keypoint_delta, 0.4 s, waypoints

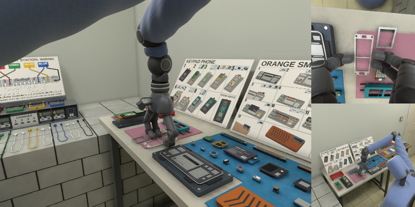R 8 297 638, -1 100 2, -50 -3 86, 44, tips 0 -34 159, 15 32 160, -15 32 161. Base. Camera 303, -1 25 97, 100 3 0

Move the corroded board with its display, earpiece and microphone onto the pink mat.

R498476504t500501499i500500500m500500500
